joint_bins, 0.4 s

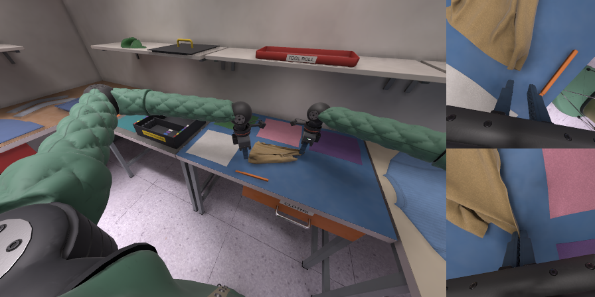R joints 87 33 -94 93 90 -86 -27, 822 -100 783, -7 0 -100, 100 -7 -7, 2. L joints 90 52 -95 125 85 -75 8, 637 147 827, 8 -17 -98, -91 -42 0, 25. Torso joints 526. Base. Camera 140 36 1294, 69 31 -66, 41 -91 0

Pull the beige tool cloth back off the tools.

128 128 128 128 128 128 128 0 125 111 134 113 128 136 128 108 128 128 128 128
